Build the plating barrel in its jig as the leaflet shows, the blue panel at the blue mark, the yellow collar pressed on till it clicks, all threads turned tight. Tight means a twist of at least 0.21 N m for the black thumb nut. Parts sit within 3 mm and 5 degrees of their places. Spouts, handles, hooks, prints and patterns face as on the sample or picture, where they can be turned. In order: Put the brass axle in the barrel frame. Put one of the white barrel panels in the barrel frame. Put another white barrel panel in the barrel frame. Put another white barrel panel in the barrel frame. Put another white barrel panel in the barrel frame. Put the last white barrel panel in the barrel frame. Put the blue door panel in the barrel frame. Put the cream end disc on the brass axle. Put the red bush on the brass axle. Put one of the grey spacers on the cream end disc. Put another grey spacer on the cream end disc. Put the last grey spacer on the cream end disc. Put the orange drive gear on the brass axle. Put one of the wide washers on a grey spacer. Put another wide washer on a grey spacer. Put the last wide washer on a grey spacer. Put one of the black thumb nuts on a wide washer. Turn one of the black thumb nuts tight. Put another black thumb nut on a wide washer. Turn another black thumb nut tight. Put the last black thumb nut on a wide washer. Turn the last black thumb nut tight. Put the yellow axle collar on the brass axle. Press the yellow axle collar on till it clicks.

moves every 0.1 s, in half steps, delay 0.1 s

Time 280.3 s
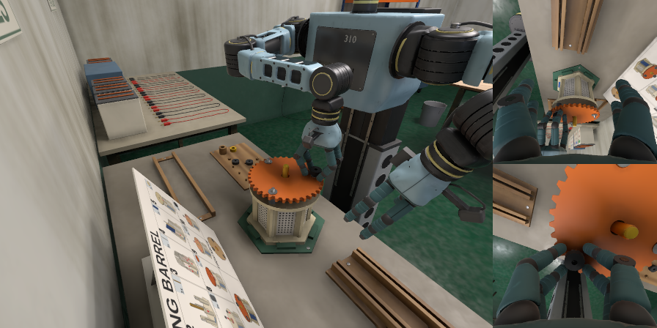C533 R541587382500600500405500531022t518481631i519519631m481519631r481481631e494529443 L559579339473591532424500435112t519566631i519434631m481434631r481566631e648520341

R501500502502352501500
R501500504500352500500
R501500502500354500500
R499498502500354500500
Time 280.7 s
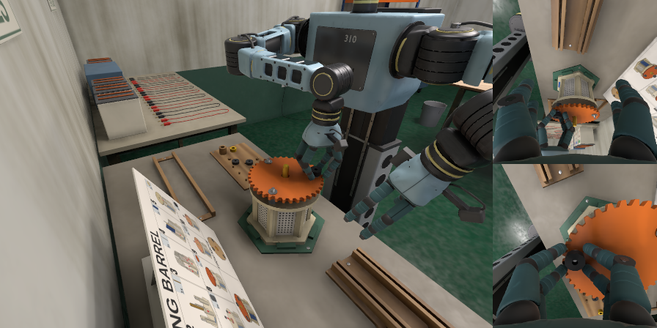C533 R541587382500600500414500449022t518481631i519519631m481519631r481481631e494528443 L559579339473591532424500435112t519566631i519434631m481434631r481566631e648520341

R499498502500354500500
R501498504500354500500
R501500504500354500500
R501500504500354500500
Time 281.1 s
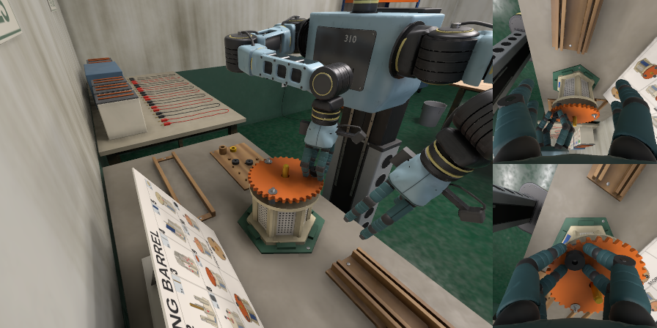C533 R541587383500600500480500402022t518481631i519519631m481519631r481481631e494526443 L559579339473591532424500435112t519566631i519434631m481434631r481566631e648520341

R499500502502354501500e502502499
R499498502501360502500
R501498502500400500500
R501498502500444500500
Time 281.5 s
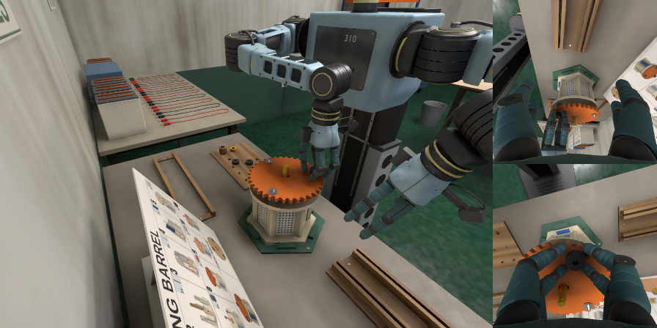C533 R541587382500600500545500411022t518481631i519519631m481519631r481481631e494526443 L559579339473591532424500435112t519566631i519434631m481434631r481566631e648520341

hold
hold
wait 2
Rt500506500i500496500m500494500r500505500
R499500502500502500500
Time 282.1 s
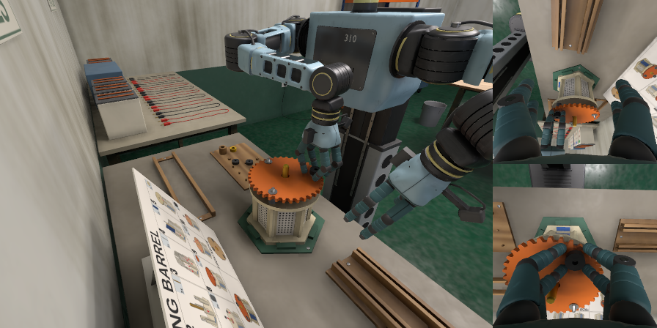C533 R541587382500600500553500415022t518481631i519519631m481519631r481481631e494526443 L559579339473591532424500435112t519566631i519434631m481434631r481566631e648520341

Rt500506500i500496500m500494500r500505500
Rt500506500i500496500m500494500r500505500
R501498502500502500500i500496500r500505500
R501498502499504502500t500501500i500496500
